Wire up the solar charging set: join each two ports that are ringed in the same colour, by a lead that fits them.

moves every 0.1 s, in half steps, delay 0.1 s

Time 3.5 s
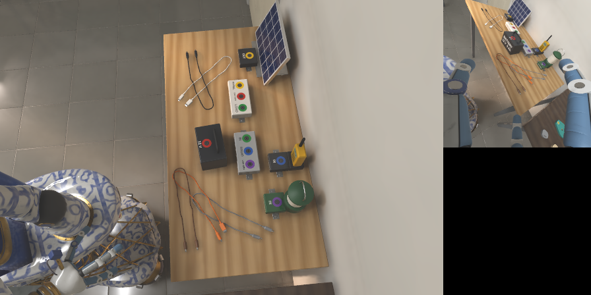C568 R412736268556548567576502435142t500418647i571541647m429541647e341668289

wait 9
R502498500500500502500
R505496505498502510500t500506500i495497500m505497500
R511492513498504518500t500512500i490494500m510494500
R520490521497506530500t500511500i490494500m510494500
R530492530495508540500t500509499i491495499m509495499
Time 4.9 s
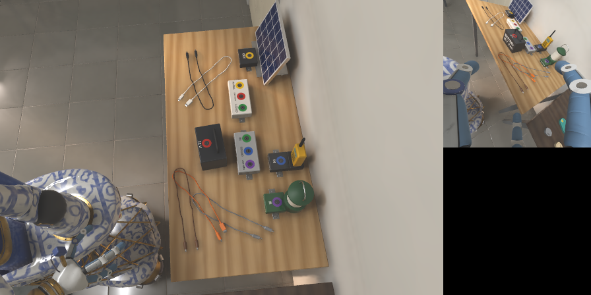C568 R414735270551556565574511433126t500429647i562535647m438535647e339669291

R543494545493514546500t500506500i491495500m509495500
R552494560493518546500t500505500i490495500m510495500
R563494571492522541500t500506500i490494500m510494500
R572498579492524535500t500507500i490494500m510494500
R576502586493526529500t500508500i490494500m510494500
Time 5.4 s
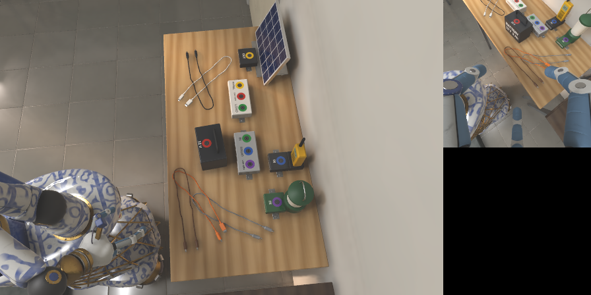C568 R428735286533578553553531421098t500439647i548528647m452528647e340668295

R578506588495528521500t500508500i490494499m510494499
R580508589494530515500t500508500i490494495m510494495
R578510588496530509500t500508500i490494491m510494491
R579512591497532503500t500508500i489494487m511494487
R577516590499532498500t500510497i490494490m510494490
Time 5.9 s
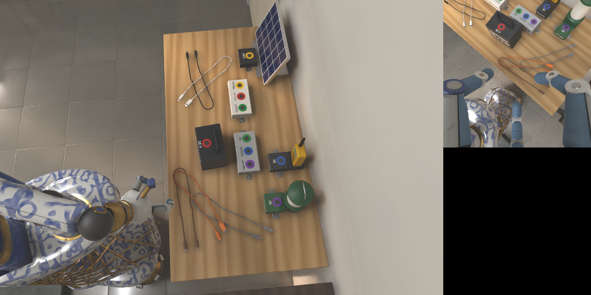C568 R448737308534585540525532409065t500451647i531518638m469518638e348667298

R576520588500536492500t500512492i490494494m510494494
R572522585501538486500t500512489i491495498m509495498
R564524577503540478500t500512489i495497500m505497500
R553524564505538472500t500510493i496498500m504498500
R540520549507530471500t500508496i497498500m503498500
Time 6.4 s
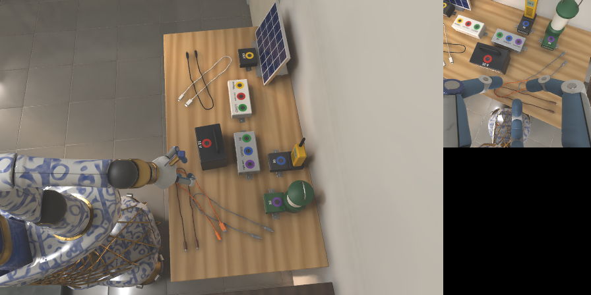C568 R465743327553581526500531405037t500468635i521512633m479512633e355666300

R529518536507520477500t500506499
R518516521506512485500t500505500
R511512513502508490500t500505500
Rt500503499i498499499m502499499
R501502502t500505498i494497497m506497497
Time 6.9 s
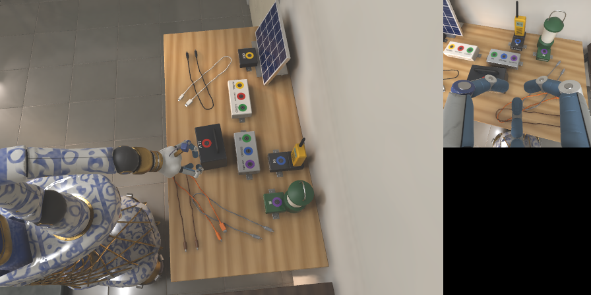C568 R472746334568571521492535407026t500478632i518510632m482510632e358666302

Rt500501500i499500500m501500500
Ri502501501m498501501
Rt500499501i503502502m497502502
B502505497
B506515491
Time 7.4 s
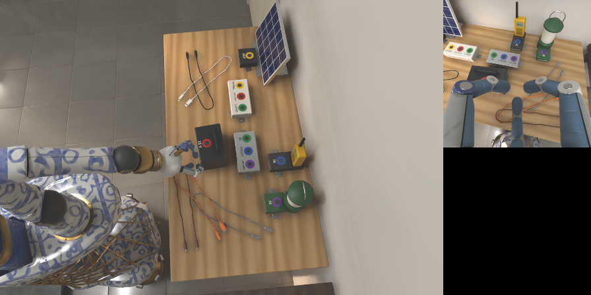C568 R472746334568571520491535407024t500479632i517510633m483510633e358666303

B511526484
B516535479
B520544474
B523551469
B525556465
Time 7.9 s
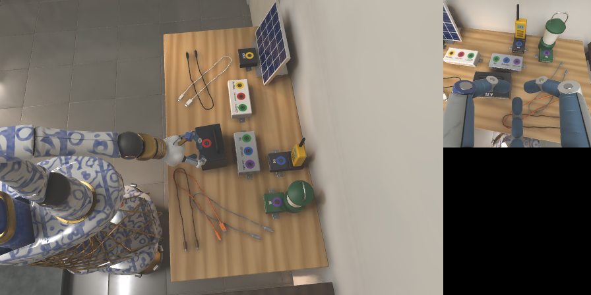C568 R475746345569571515484535408025t500479632i517510633m483510633e359666323

B528560463
B529562462
B528562462
B528561463
B526557466
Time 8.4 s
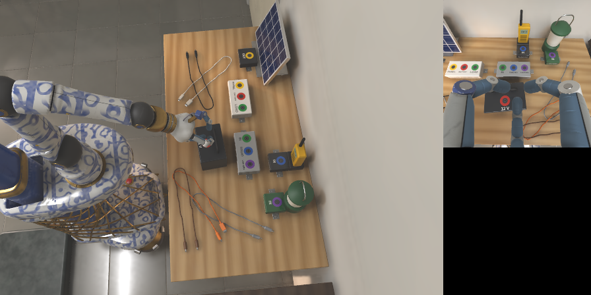C568 R482746362571571505471535411025t500479632i517510633m483510633e364666356

B523550469
B519543473
B516536478
B512527484
B507516491
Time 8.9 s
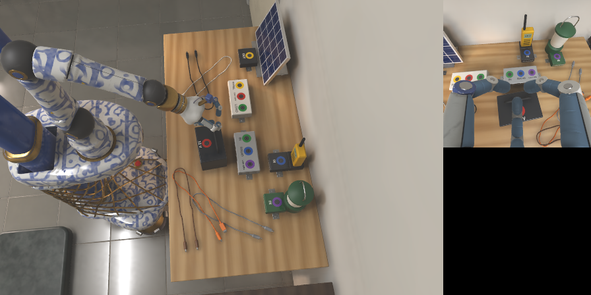C568 R489746373571571498463535414025t500479632i517510633m483510633e371666377

hold
hold
hold
hold
hold
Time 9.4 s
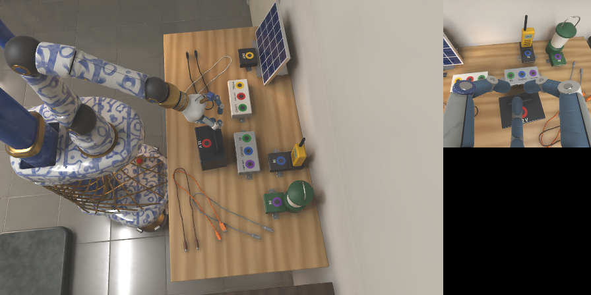C568 R489746373571571498463535414025t500479632i517510633m483510633e371666379

hold
R499496506492490501500
R495494516484480501500
R492496527478468502500
R489498537472458504500
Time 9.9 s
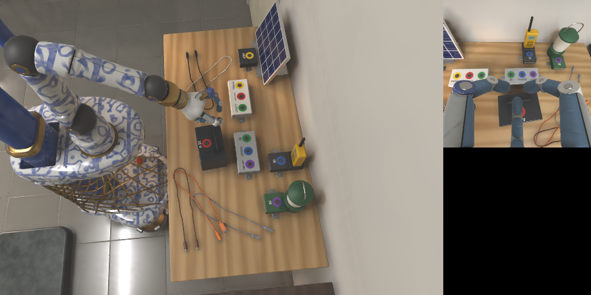C568 R489746375570571500471528408025t500479632i517510633m483510633e371666379

R484502552466448505500
R482504566462442505500
R479510578462438505500
R478516588464438505500
R474520595468440505500
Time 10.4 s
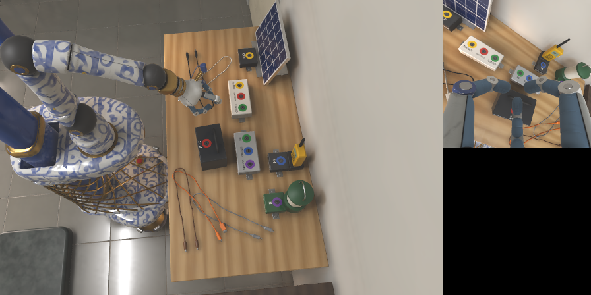C568 R483748394564576512525494403025t500479632i517510633m483510633e369666379

R473524601470440507500
R473528603474440506500
R473532603476442506500
R473534603480442504500
R473538603484440503500
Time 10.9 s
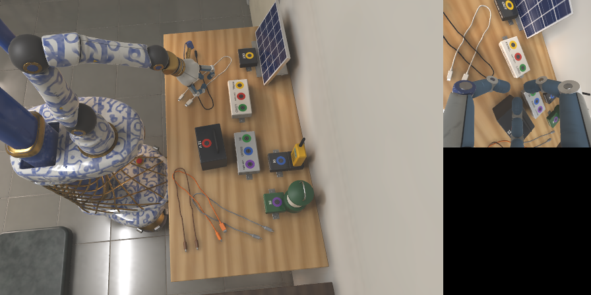C568 R475756421550583524571476434025t500479632i517510633m483510633e376667380

R475542601486440505500
R475546601488440505500
R474550599492440503500
R476554592494438503500
R478556588498436502500
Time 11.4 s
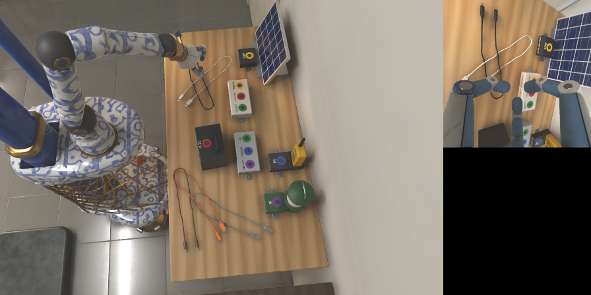C568 R468767445532587536594474479025t500479632i517510633m483510633e388669384

R481560582500436502500
R484562576506436501500e606546495
R486564571510434501500
R489568563514438501500
R489570557514444501500
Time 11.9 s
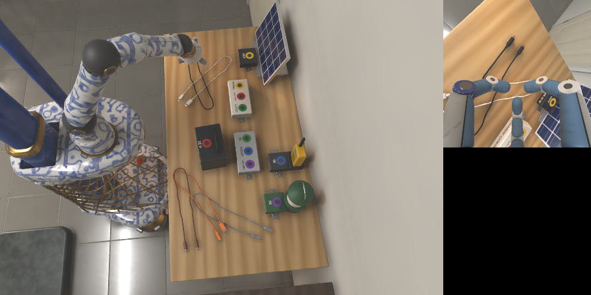C568 R462785468502586551588474539025t500479632i517510633m483510633e418683385

R490566549512460501500
R495560539510474501500
R496544526506488499500
R497528516
R497514506
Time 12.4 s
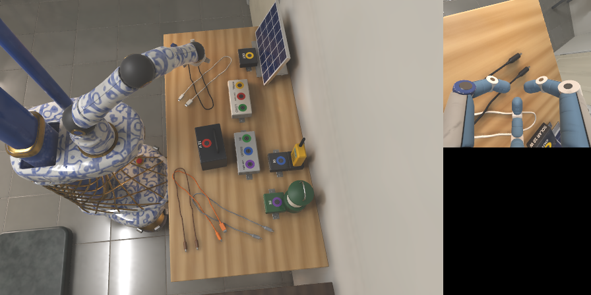C568 R460799478490582556578472556025t500479632i517510633m483510633e433696387

hold
hold
hold
R503516516
R507532534
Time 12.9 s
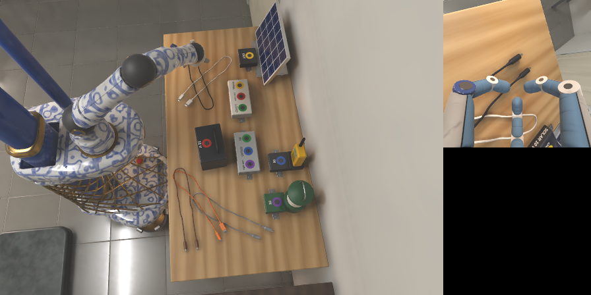C568 R460800479490582556578471555025t500479632i517510633m483510633e434698389

R507540540
R505540536
R501534530
R498528522
R497520516502502500500
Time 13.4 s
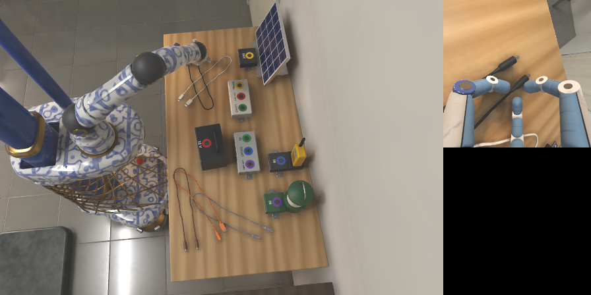C568 R461809487490582556578472556024t500480631i517510633m483510633e438705397

R497522514
R499524512t500499502
Rt500498503
R499522510t500498504m498499501
hold
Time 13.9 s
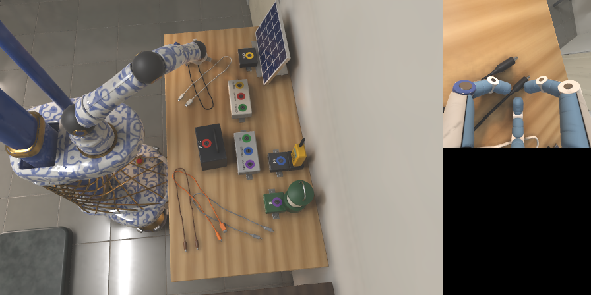C568 R461810488490583555579473555023t500481630i517510633m484511632e437706398

R499520510504500498500t500497504m497499501
R497512508t500497504
R495506506m497499501
R494508505t500496503
R496514502t500502502i498498500m501498501
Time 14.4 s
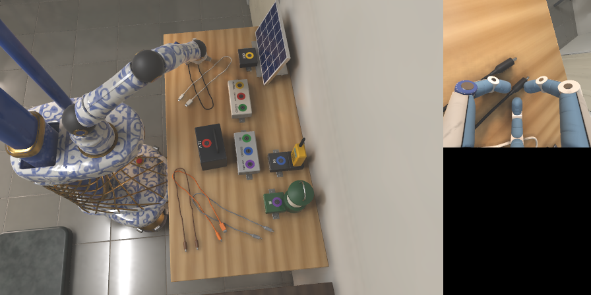C568 R460809488490583555578473556024t500481633i517510633m482510632e437705398

Rt500505500i496497500m504498500
Rt500505500
Rt500505500i495498500m504497500
Rt500504500i495498500m504497500
R500512504t500504500i495497500
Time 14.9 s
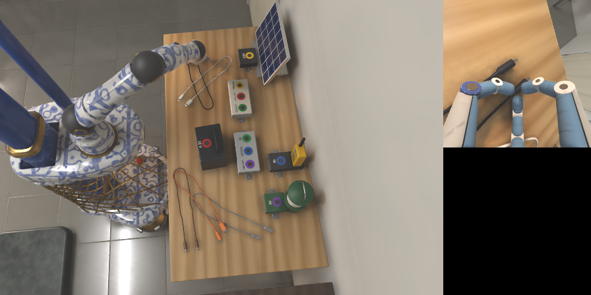C568 R460810488490582556578472555012t500488632i512507633m487508632e437705398

Rt500504501i500499500m503497501
Rt500499500i500499500m504497500
Rm504497500
Rt500502499i497498499m502498499
Rt500505498i494497497m504497496
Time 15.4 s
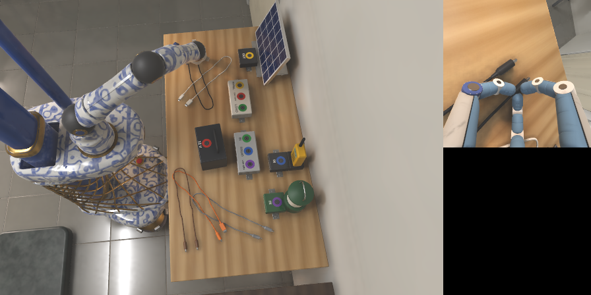C568 R460810488490582556579472555009t500488632i513507633m491506633e437706397

hold
hold
hold
R502504502
R502496502
R500488502
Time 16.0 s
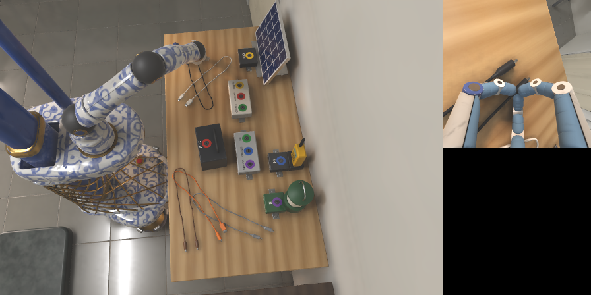C568 R460810488490582556578472555006t500489633i509505630m490507633e437705397

R500476498500500498500i497498499m505496496
R505458486495502490500t500505497i497498498m505495495
R512446471488502483500
R522444448478502474500i498499499m506495496
R534444425469504467500t500505497i498499499
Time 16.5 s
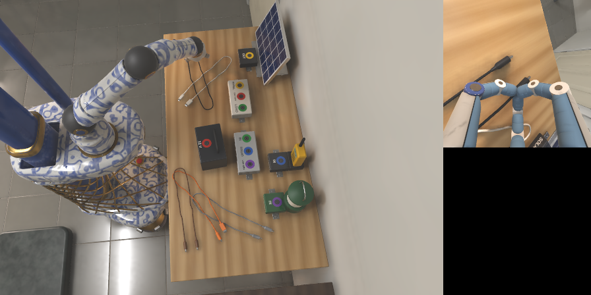C568 R462801484498586552576468556002t500491632i507504629m491507632e427693398

R542448410467504467500i497498499m507494495
R549452399467504471500t500506496i496498498m508494494
R553460393466504477500t500507495i496497497m508493493
R553466391466504481500t500507496
R553472389466504483500i496497497
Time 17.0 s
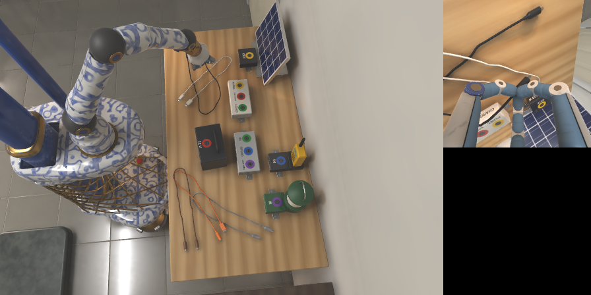C568 R475789458522594526569466564001t500491632i506504629m492507632e411680398

R555476389465502485500
R555476389465502487500
R554480387463504489500
R554484387463504489500
R556488387461504491500
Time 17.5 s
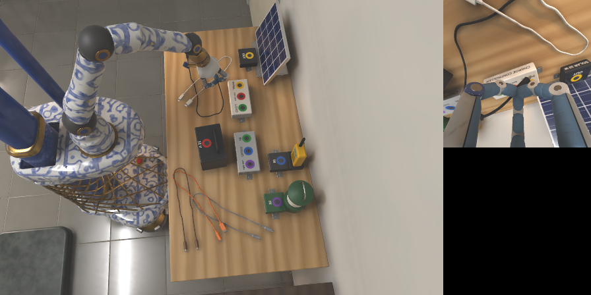C568 R489783428534594497567479571001t500492632i506504629m492507633e408679398

R557490391459504493500
R557494391453506494500
R555498393449506496500
R553502395446506497500
R550510405444508499500
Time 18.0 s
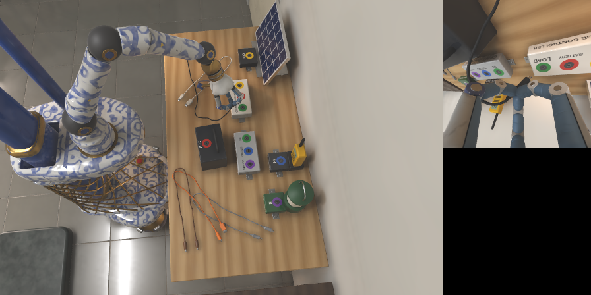C568 R504781399537584461569504572001t500492632i506504629m492507632e416685403

R545516416442508501500
R536524433448508503500
R526528452462506501500
R516530471478504500500
R507526485490502499500t500506496i497498498m507494494
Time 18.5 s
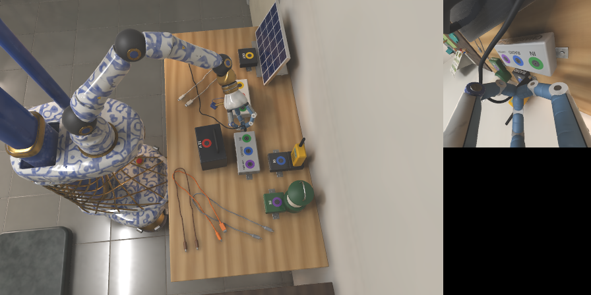C568 R513785380532562428573533560001t500492632i506504629m492507632e427701413

R501516494496500500500t500505497i498499499m506494495
R500506498
hold
Ri498498499
R500502500t500506496i497497498m507493494
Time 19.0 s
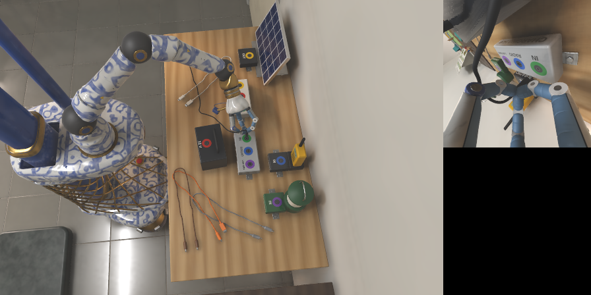C568 R514788379532560426573534559001t500492632i506504630m492507633e428703413

R498510502498500500500t500509494i493495495m511491491
R498520504498500502500t500510493i492495494m512491490
R499522506496500504500
R500520504
R504516500
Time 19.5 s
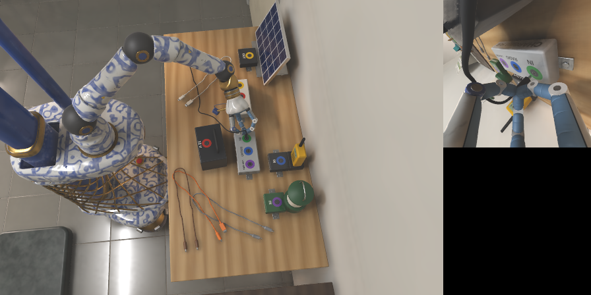C568 R513792380531559425572537559001t500492633i506504630m492507633e430706415

R508510495m512490489
R507508493
R506510495
R504512496t500511492i490494492m514490487
R502516498t500513491i489493491m515489486
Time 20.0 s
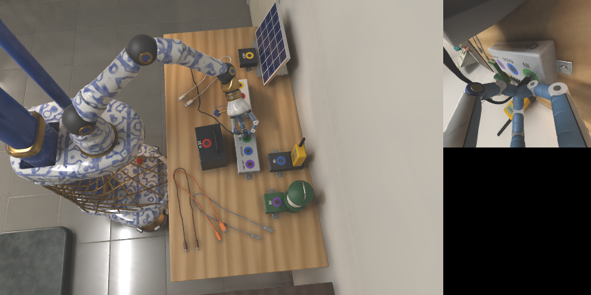C568 R515794379531558425572537558001t500492632i505504629m492507633e431708415

R500518500t500514490i488492490m517488484
R498520500
R498518500
R498522500
R500524500
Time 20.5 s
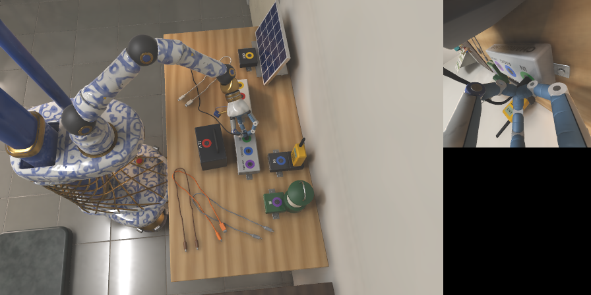C568 R514795379531558425572537558001t500492632i505504629m492507633e432709416

R500526498
hold
R500524498
R500516498
R500508498
R500506498
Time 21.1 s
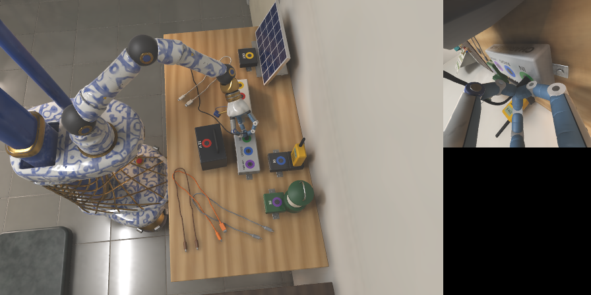C568 R514796379531558425572537559001t500491633i504503630m491506633e431709416

hold
Ri489493489
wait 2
R500504498t500509493i493495493m513491488
R500500500t500500497i502500499m503497495
Rt500493500i509504503m496501499
R498498500t500493500i509505503m494502499
R498496500t500494501i509505504m493502501
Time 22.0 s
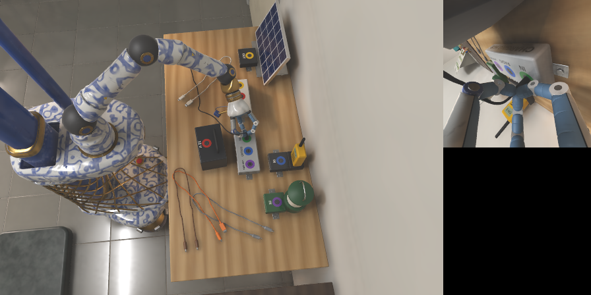C568 R514795380531559425572537559009t500486632i510506631m489507632e431708415

R500496498i506504503m496501501
Rt500498500i505503502m499500500
hold
Rt500499501i504502502m501500500
Rt500499501
Ri504502502
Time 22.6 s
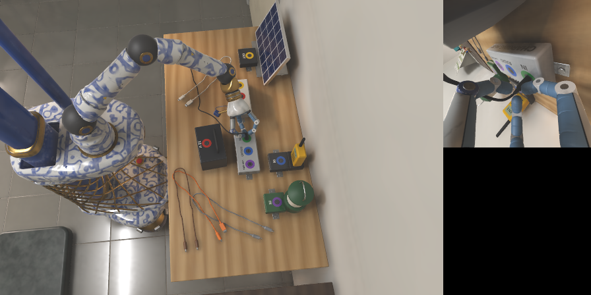C568 R514795379531559425572537559016t500483633i514508632m486508632e431708415

R498496504
R495492508
R493484515i502501501
R492480519t500497500i501500499m497502500
R490474523t500495500i501501499m496502500
R486466527500498502500t500496500
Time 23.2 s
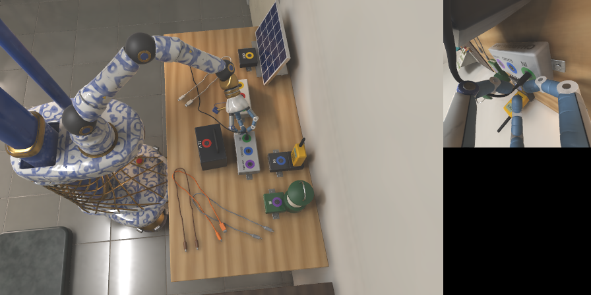C568 R513792382531559425572537559020t500483633i517510634m486508632e429706416

R484456529507490507500
R481448532514478517500t500500499m499501500
R475442530522464526500t500501500
R469442535525454532500
R461446539523448536500
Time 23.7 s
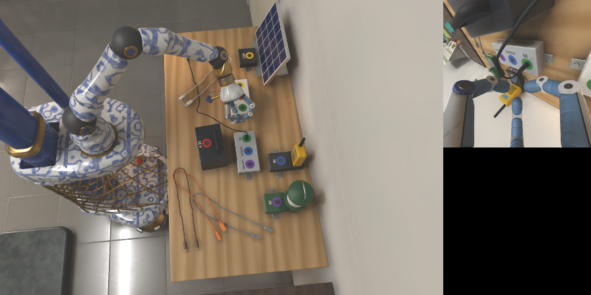C568 R508779392535571440553538576025t500479633i518511633m482510633e418689406

R456452546519444538500
R450460550516444541500
R445468557512442541500
R441482561508444541500
R437494566506442546500
